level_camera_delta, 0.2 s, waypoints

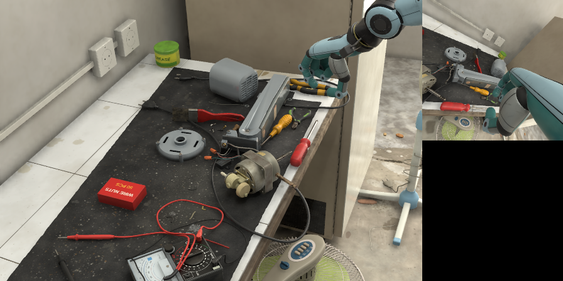R 211 690 1145, -5 100 4, -66 -7 74, 17, tips 20 30 128, 21 78 130, 7 51 89, -12 48 79, -25 47 71. Camera 838, -4 58 82, 100 6 0

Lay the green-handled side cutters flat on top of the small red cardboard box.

R495522552504489502494t501506500i501498500m500500500l501499500
